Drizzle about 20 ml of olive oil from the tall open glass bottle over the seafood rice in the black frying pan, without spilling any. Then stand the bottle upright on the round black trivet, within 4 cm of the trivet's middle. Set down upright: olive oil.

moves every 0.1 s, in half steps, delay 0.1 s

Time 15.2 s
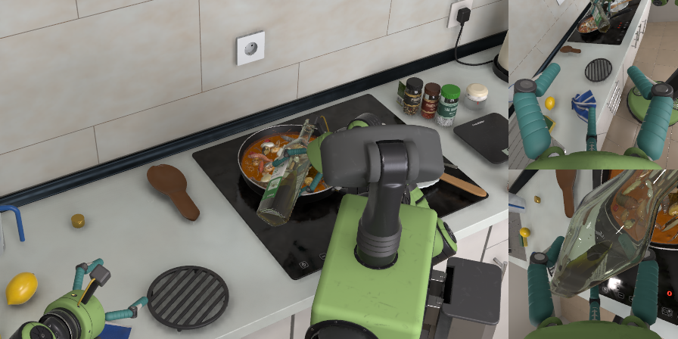C539 R524809615433573516550528582086e597808561 L444763483539539583592487463102e468766391

hold
hold
hold
hold
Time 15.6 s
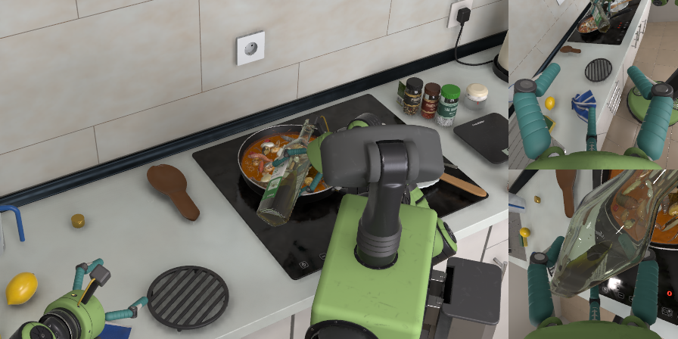C539 R524809615433573516550528582086e597808561 L444763483539539583592487463102e468766391

hold
hold
hold
hold
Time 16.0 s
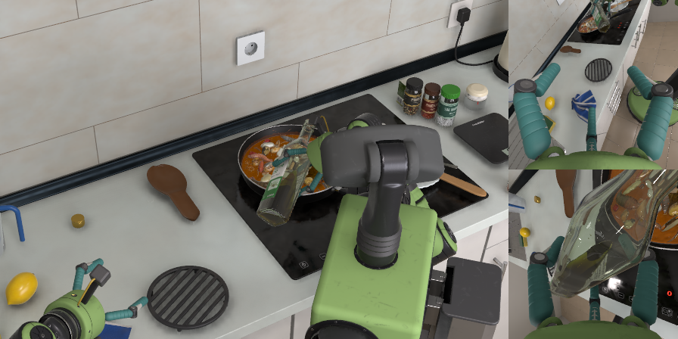C539 R524809615433573516550528582086e597808561 L444763483539539583592487463102e468766391

hold
hold
hold
hold
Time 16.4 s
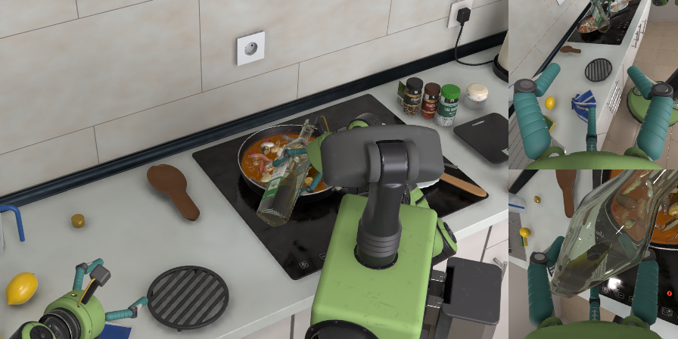C539 R524809615433573516550528582086e597808561 L444763483539539583592487463102e468766391

hold
hold
hold
hold
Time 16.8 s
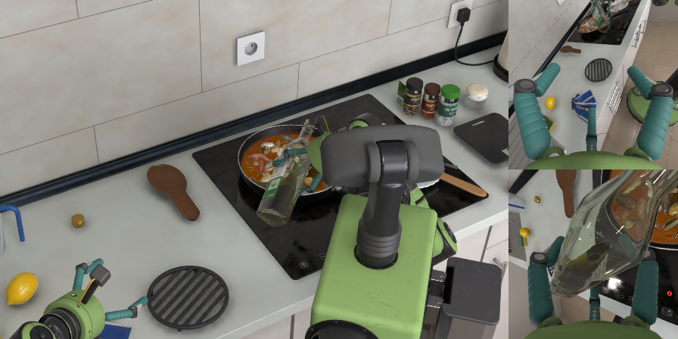C539 R524809615433573516550528582086e597808561 L444763483539539583592487463102e468766391

hold
hold
hold
hold
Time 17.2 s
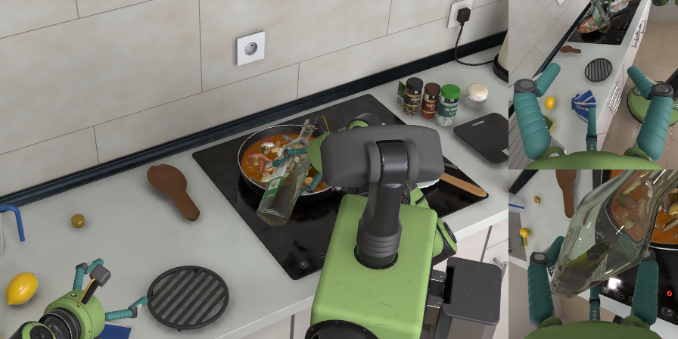C539 R524809615433573516550528582086e597808561 L444763483539539583592487463102e468766391

hold
hold
hold
hold
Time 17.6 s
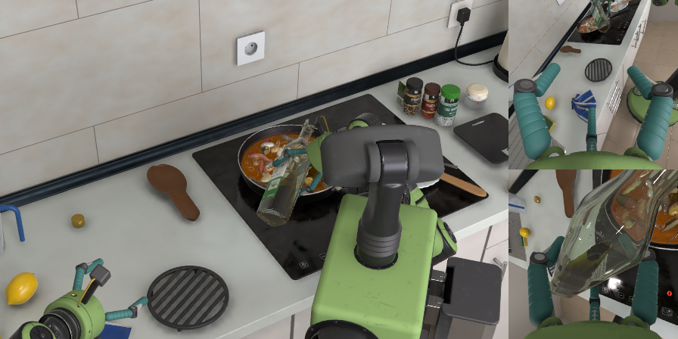C539 R524809615433573516550528582086e597808561 L444763483539539583592487463102e468766391

hold
hold
hold
hold
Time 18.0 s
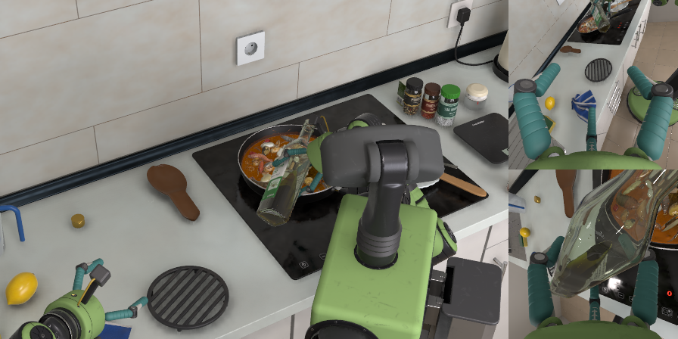C539 R524809615433573516550528582086e597808561 L444763483539539583592487463102e468766391

hold
hold
hold
hold
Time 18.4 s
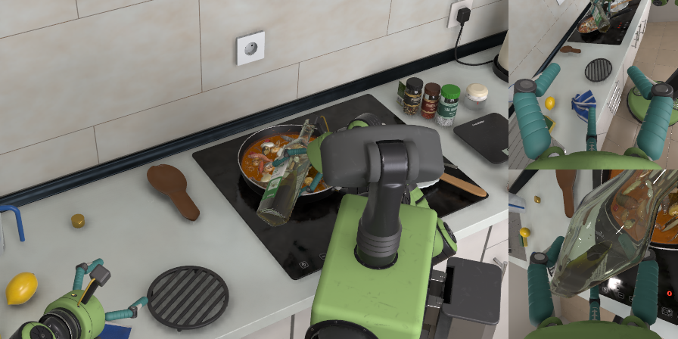C539 R524809615433573516550528582086e597808561 L444763483539539583592487463102e468766391

hold
hold
hold
hold
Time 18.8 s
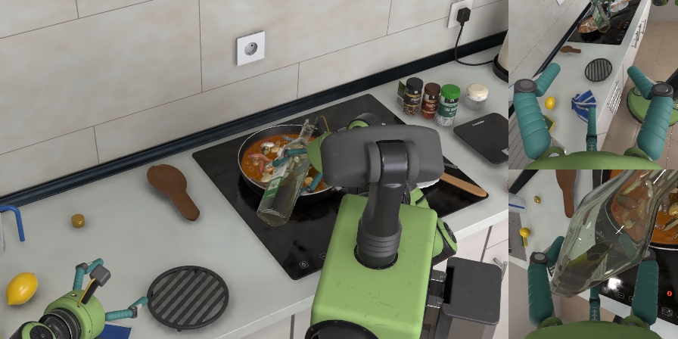C539 R524809615433573516550528582086e597808561 L444763483539539583592487463102e468766391

hold
hold
hold
hold
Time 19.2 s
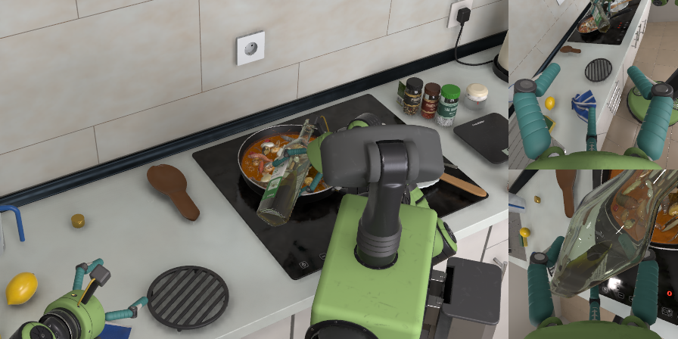C539 R524809615433573516550528582086e597808561 L444763483539539583592487463102e468766391

hold
hold
hold
hold
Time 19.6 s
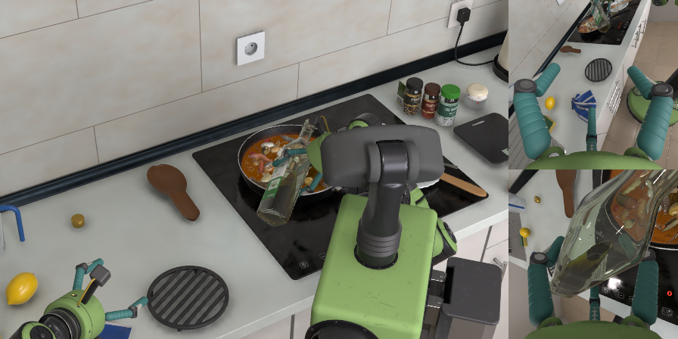C539 R524809615433573516550528582086e597808561 L444763483539539583592487463102e468766391

hold
hold
hold
hold
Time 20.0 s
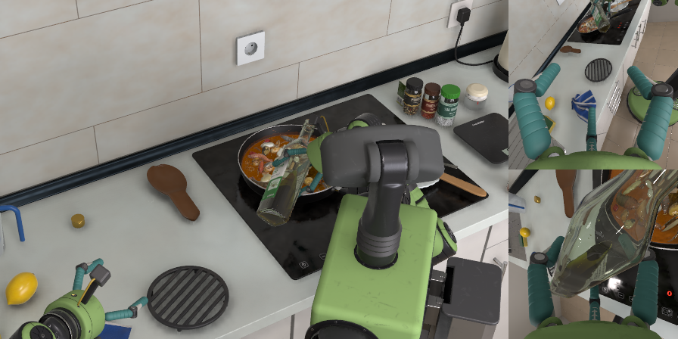C539 R524809615433573516550528582086e597808561 L444763483539539583592487463102e468766391

hold
hold
hold
hold
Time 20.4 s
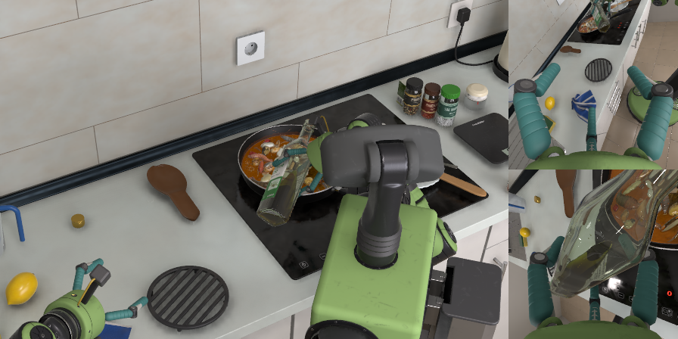C539 R524809615433573516550528582086e597808561 L444763483539539583592487463102e468766391

hold
hold
hold
hold
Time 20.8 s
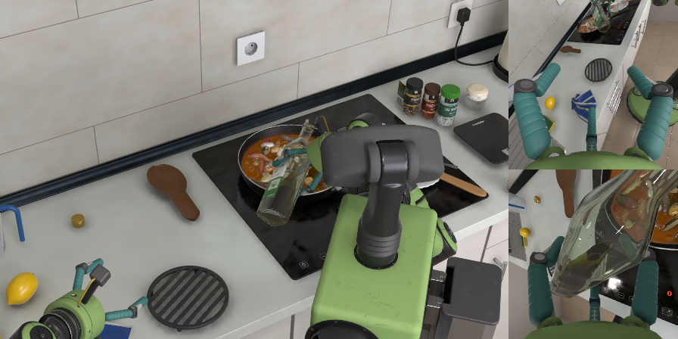C539 R524809615433573516550528582086e597808561 L444763483539539583592487463102e468766391

hold
hold
hold
hold
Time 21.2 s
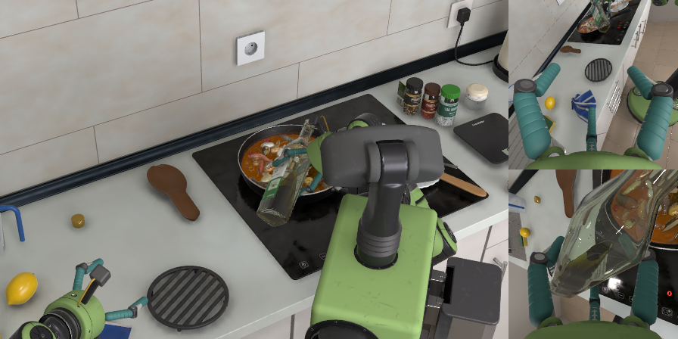C539 R524809615433573516550528582086e597808561 L444763483539539583592487463102e468766391

hold
hold
hold
hold
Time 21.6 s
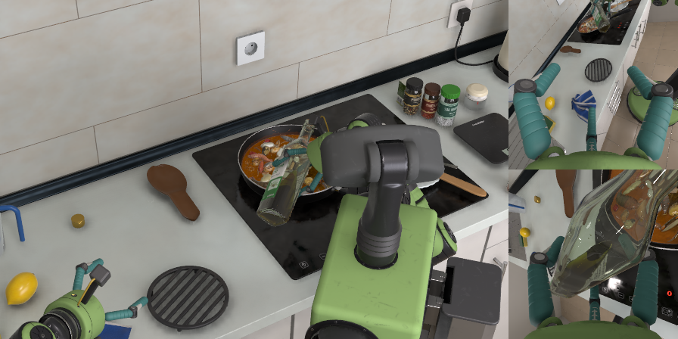C539 R524809615433573516550528582086e597808561 L444763483539539583592487463102e468766391

hold
hold
hold
hold
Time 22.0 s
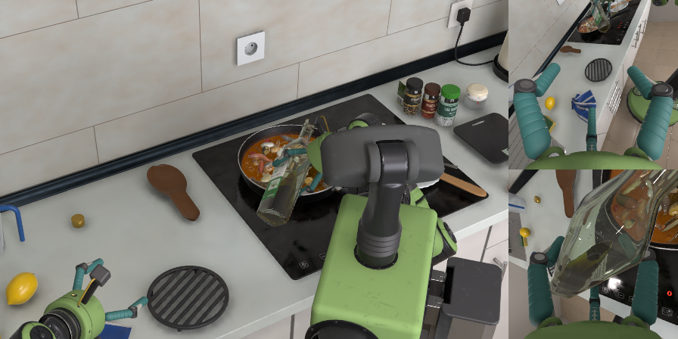C539 R524809615433573516550528582086e597808561 L444763483539539583592487463102e468766391

hold
hold
hold
hold
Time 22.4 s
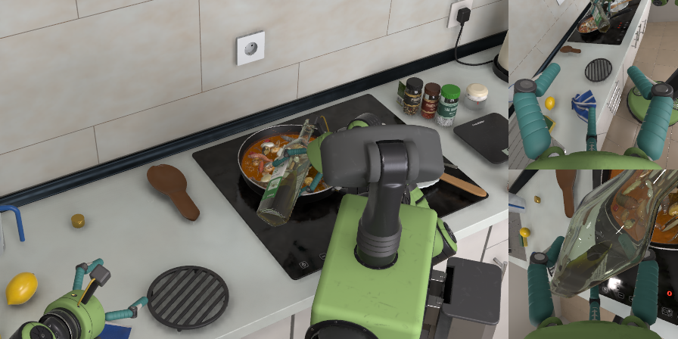C539 R524809615433573516550528582086e597808561 L444763483539539583592487463102e468766391

hold
hold
hold
hold
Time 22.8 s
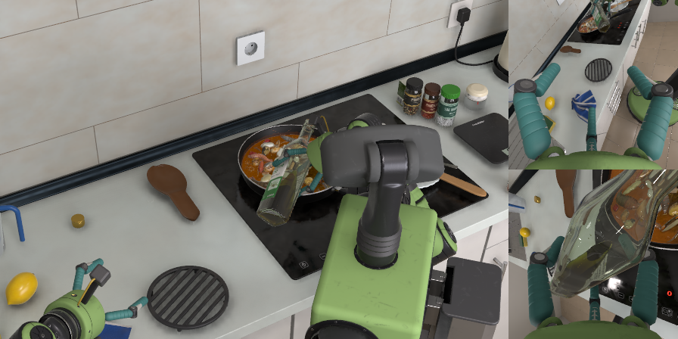C539 R524809615433573516550528582086e597808561 L444763483539539583592487463102e468766391

hold
hold
hold
hold
